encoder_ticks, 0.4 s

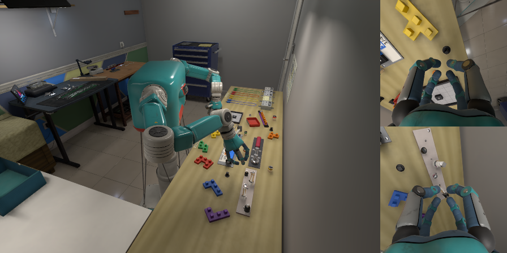R joints 35 87 -36 130 -118 77 -50, 424 -401 168, 45 -13 -88, 20 -95 24, 22, tips 0 -18 123, 17 0 123, 0 17 123, -18 0 123. L joints 59 44 -66 126 -109 94 -86, 327 142 77, 0 -2 -100, -100 -8 0, 19, tips 0 17 123, 16 0 123, 0 -16 123, -16 0 123. Torso joints 472. Base. Camera 275 -1084 745, -8 85 -52, 100 9 -2
2446,3037,1640,3528,700,2926,1484,22,0,-18,123,17,0,123,0,17,123,-18,0,123,2723,2549,1291,3476,803,3114,1068,19,0,17,123,16,0,123,0,-16,123,-16,0,123,472,0,0,2048

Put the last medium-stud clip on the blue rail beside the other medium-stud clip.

2445,3038,1640,3527,700,2924,1483,22,0,-17,123,17,0,123,0,17,123,-18,0,124,2703,2538,1259,3470,761,3104,1064,21,0,18,122,17,0,123,0,-17,123,-17,0,123,472,0,0,2048
